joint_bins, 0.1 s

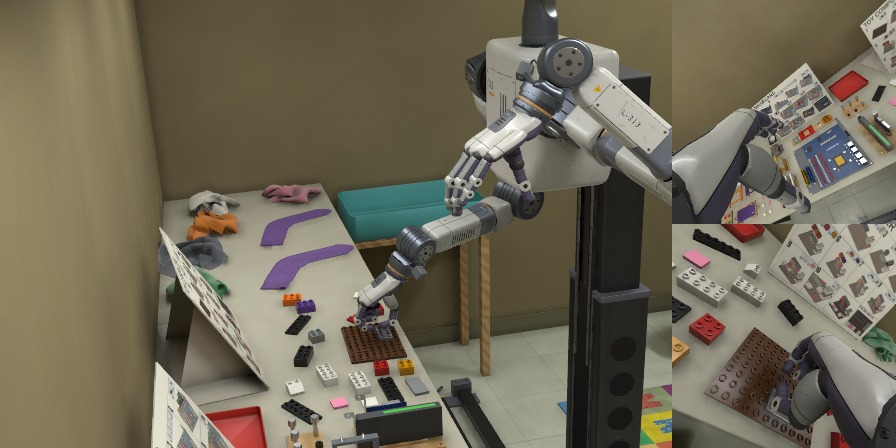R joints -18 12 -21 108 -14 -53 30, 380 -147 38, 0 0 -100, 100 -1 0, 5, tips 17 32 106, 18 62 108, 6 43 74, -10 40 66, -22 40 59. L joints -45 66 90 131 92 -98 18, 311 451 537, 0 0 -100, -100 0 0, 96, tips 15 12 123, 21 -106 124, 4 -106 125, -13 -107 122, -28 -104 102. Torso joints 855. Base. Camera 715 1605 948, -14 -93 -34, -98 17 -7

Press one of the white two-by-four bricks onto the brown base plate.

134 128 121 127 125 122 134 14 128 128 128 128 128 128 128 128 128 128 128 128 128 128 128 128 128 128 128 128 128 128 255 128 128 128 128 128 128 128 128 128 128 128 128 128 128 128 128 128 128 128
